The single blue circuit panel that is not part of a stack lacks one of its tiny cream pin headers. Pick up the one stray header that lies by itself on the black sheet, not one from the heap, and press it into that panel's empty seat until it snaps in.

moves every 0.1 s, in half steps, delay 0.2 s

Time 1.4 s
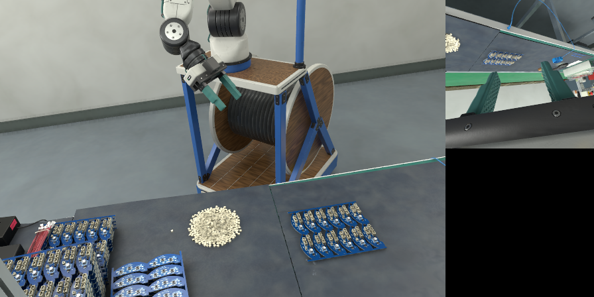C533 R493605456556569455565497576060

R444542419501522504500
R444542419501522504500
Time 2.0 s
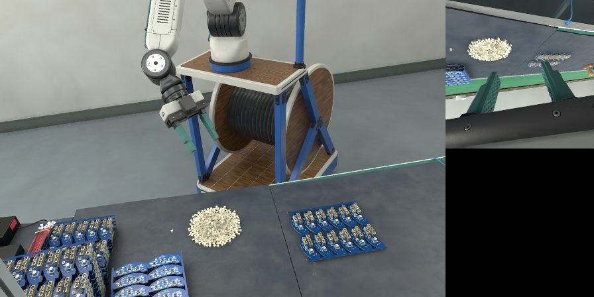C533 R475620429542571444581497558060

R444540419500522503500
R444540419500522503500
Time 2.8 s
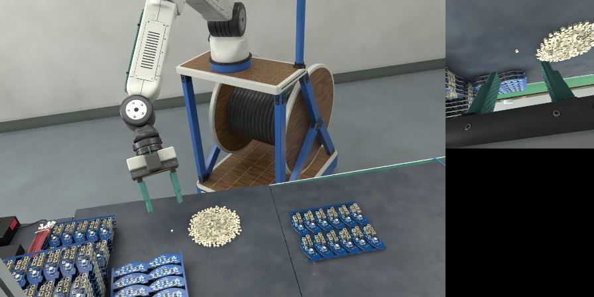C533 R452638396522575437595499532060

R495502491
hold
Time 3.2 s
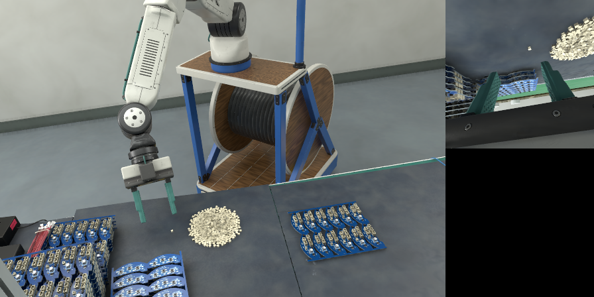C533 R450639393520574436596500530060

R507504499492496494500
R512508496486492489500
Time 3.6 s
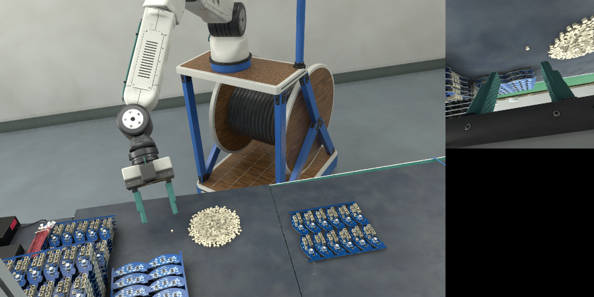C533 R452640392526568432594497533046

R515510496474496490500
R513510494474498493500
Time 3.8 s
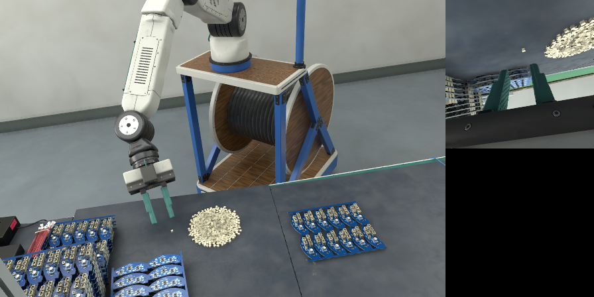C533 R453641392530563428594496535024

R512510496476500496500
R512506496477502498500
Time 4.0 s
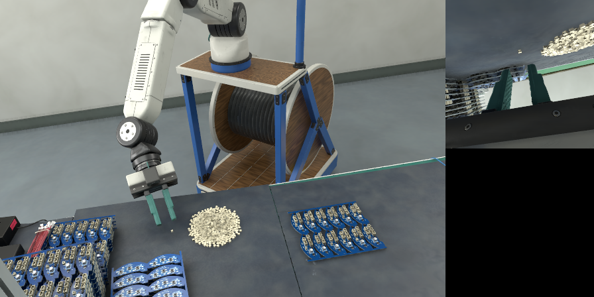C533 R455642392532554422593497536024

R509506498486502499500
hold
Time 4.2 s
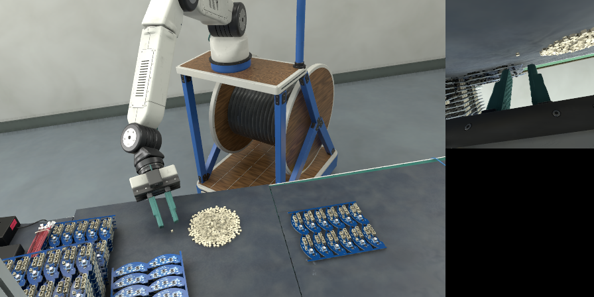C533 R456643391532547418593499536024

R500498500
hold
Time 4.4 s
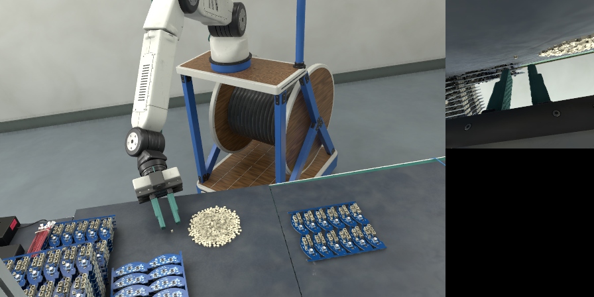C533 R456643391531546417594500535024

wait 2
R500510500500502500490
R500518500
R500520500500502500500
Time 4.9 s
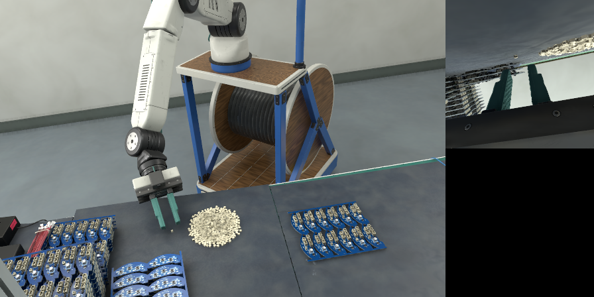C533 R456644391531545417594500535024

R500514500498502501500
R500512500
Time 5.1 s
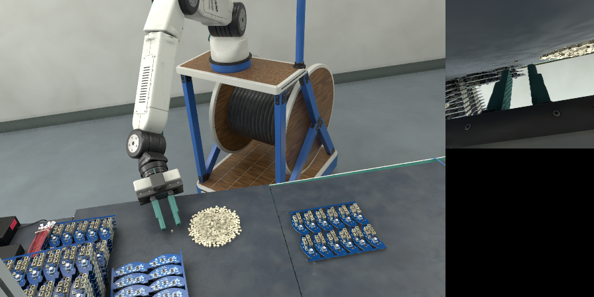C533 R456646391531546416594500534024

R500508500
hold
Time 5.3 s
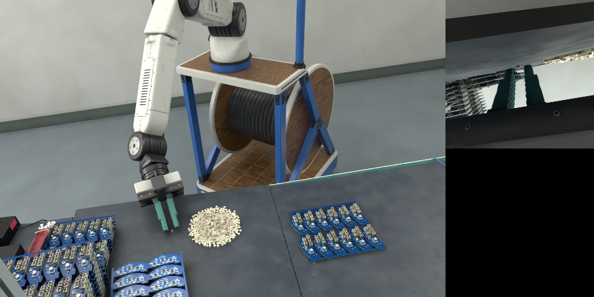C533 R456647391530545416594500534014

R500508500
hold
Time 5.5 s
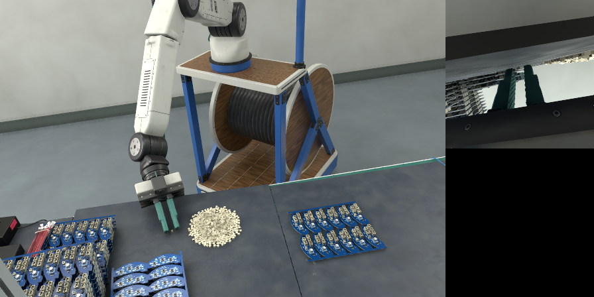C533 R456647391530545416594500534014

hold
R500504500503500500486
R500502500
hold
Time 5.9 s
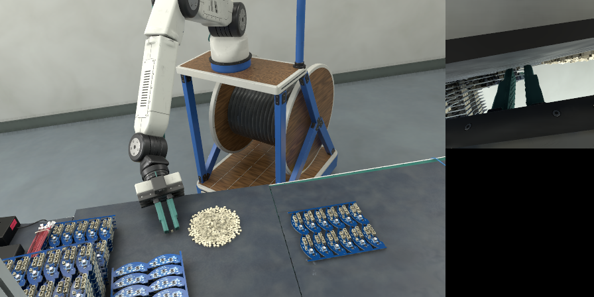C533 R456647391530545416594500534014

R500500500
hold
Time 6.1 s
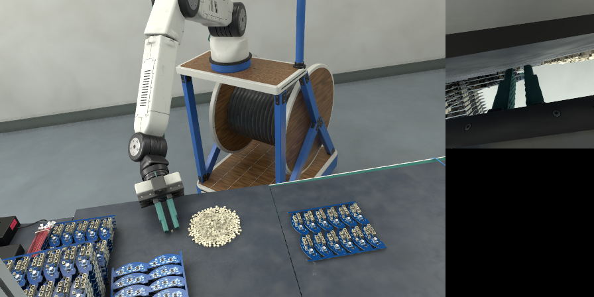C533 R456647391530545416594500534014

hold
hold
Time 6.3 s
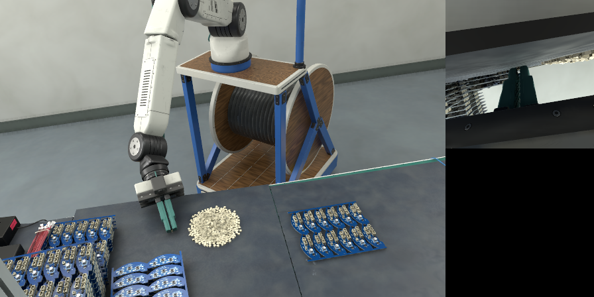C533 R456647391530546416594500534003

hold
R514480501505496506500
R528462503510490512500
R542456504517482517500
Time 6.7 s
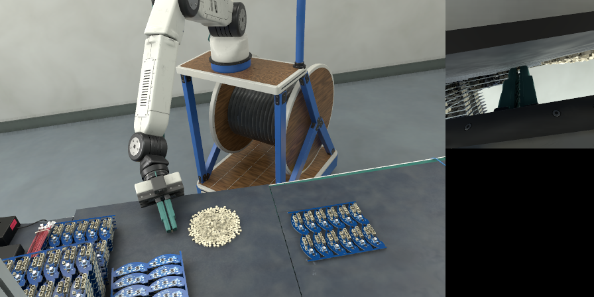C533 R456647391530546417594500534003

R546466506521480519500
R549468506521480522500
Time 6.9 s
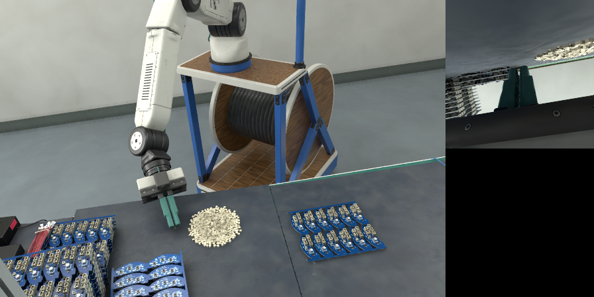C533 R460642391531552420592504539003

R548476505521478522500
R548484505522478521500
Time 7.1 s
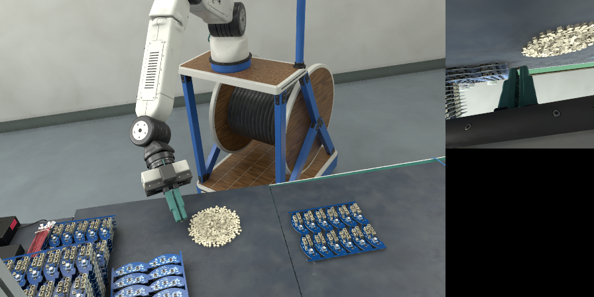C533 R466639392533560427588508546003

R548490508522480521500
R550494508521480522500
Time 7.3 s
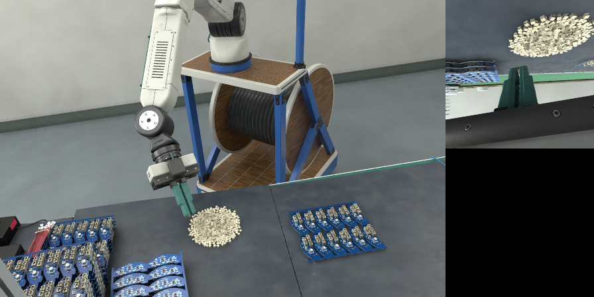C533 R471636392533568435583511554003

R549496506521478522500
R549500506521478522500
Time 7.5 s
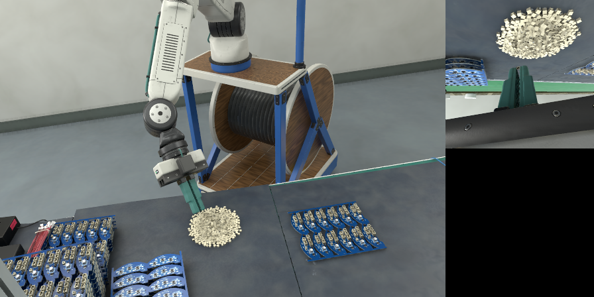C533 R476635393532576443578512561003

R548502508521478522500
R548504508522480524500
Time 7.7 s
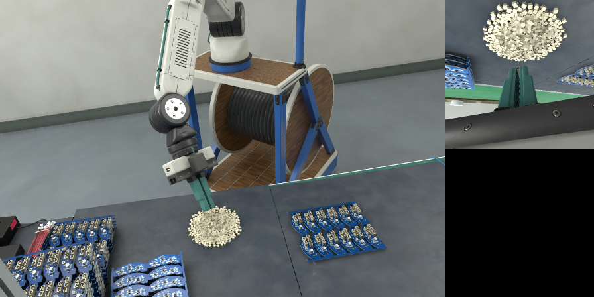C533 R482635394530583452572514568003

R548506508522480524500
R549510509521478522500
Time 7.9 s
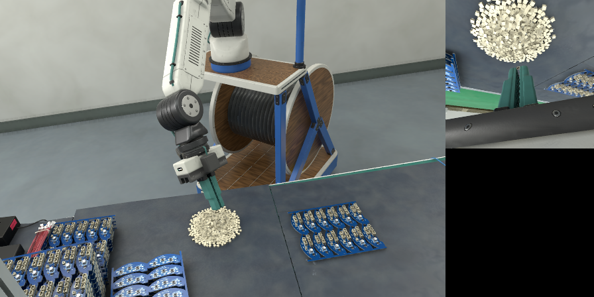C533 R487635394526588461565514575003

R549514509522478521500
R549520506522480521500
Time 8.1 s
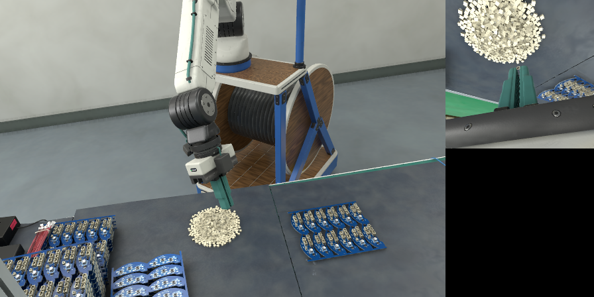C533 R493636395521593470557513581003

R549524506521480522500
R549530509521478522500
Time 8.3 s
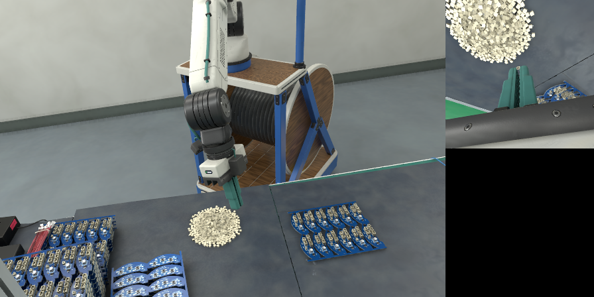C533 R498638396515597480550510586003

R548534508521480522500
R539536507517484517500
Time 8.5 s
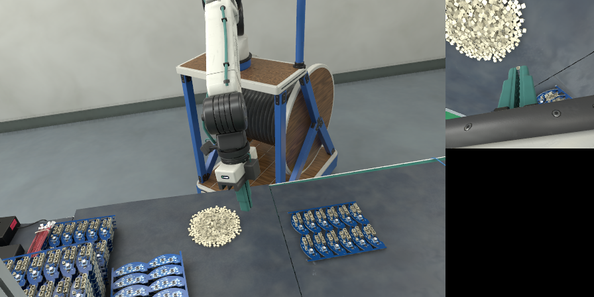C533 R503641397508599489542507591003

R528532506513488513500
R514524501508492506500
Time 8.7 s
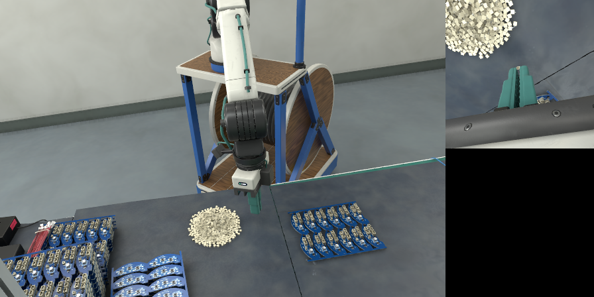C533 R509645397501600497535503594003

R507518499501496502521
R500508500
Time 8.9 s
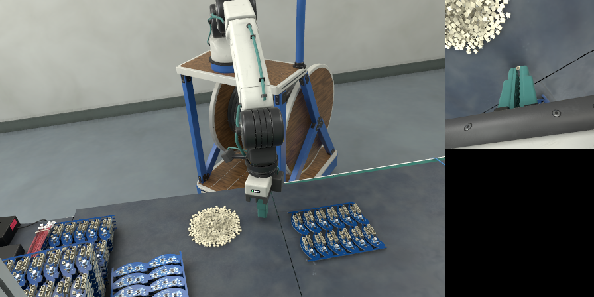C533 R511648398497600501531500595003

hold
hold
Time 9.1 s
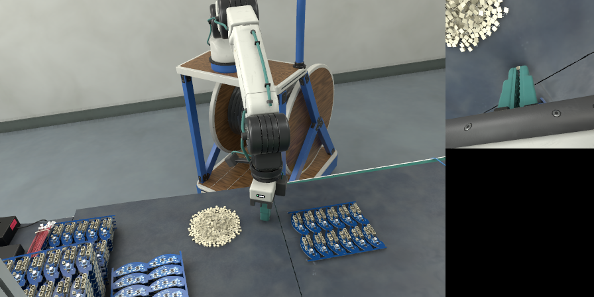C533 R511649398497600501530500595003

hold
hold
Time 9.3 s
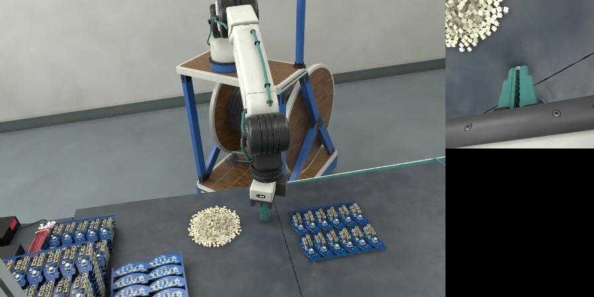C533 R511649398497600501530500595015

R500500500
hold
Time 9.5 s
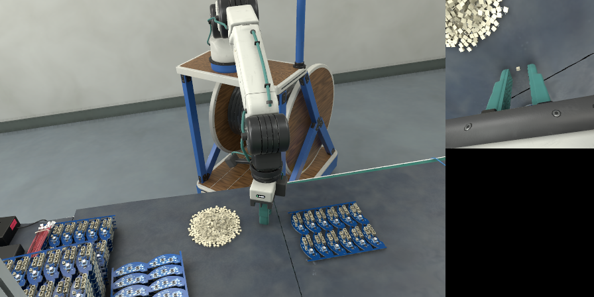C533 R511649398497600501530500595024

hold
R500488500498492504500
R500478500495482509500
R500476500493474513500
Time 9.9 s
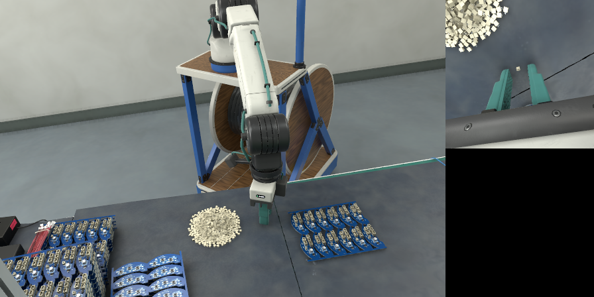C533 R511649398496600500528501596024

R497486500494470515500
R499490498493470516500
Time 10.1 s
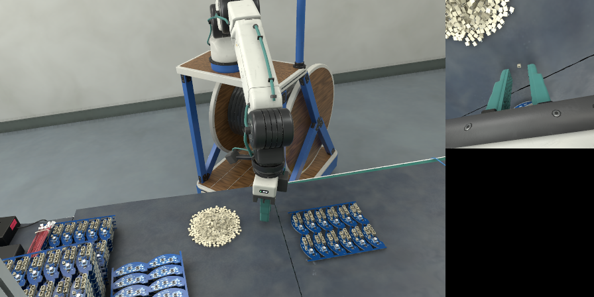C533 R511646398491600497518505598024

R499492498491470515500
R499492498491468515500
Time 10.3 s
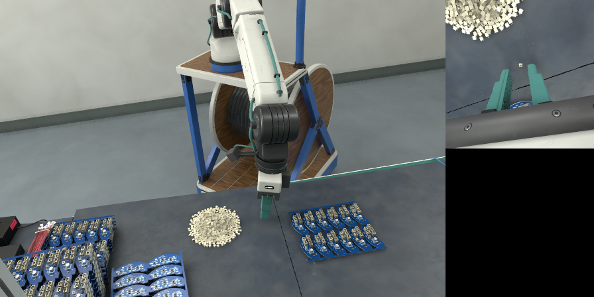C533 R511645398485599493506508599024

R497494500493468516500
R500494500493470516500
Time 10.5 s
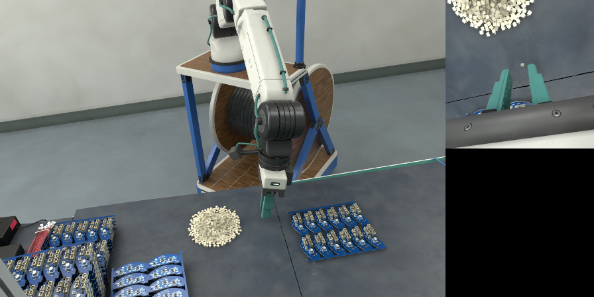C533 R511644398481597488494511599024

R500496500491470515500
R497496500491468515500
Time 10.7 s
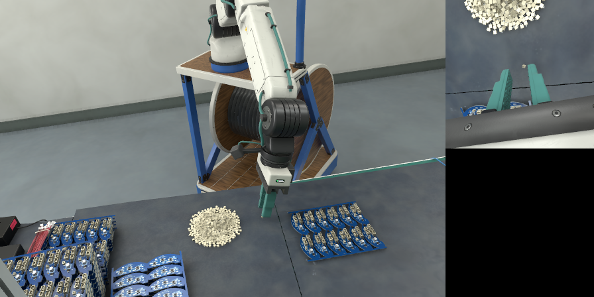C533 R511644398477596483481513597024

R497498500491468515500
R499498498491470515500
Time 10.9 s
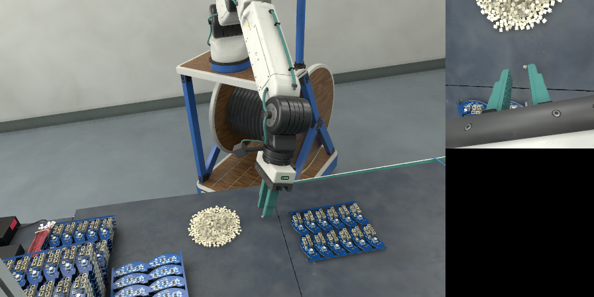C533 R510643397474594476469515594024

R500498500491470515500
R497496500491468518500
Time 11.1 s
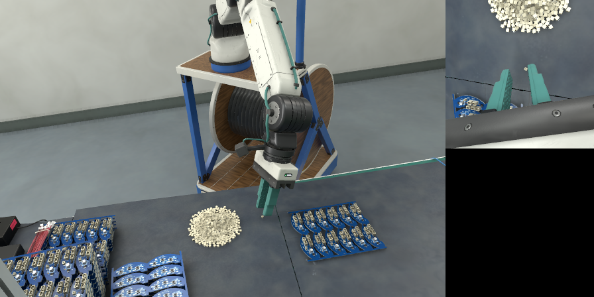C533 R510643397472591470457516589024

R497498500493470516500
R497500500491470515500
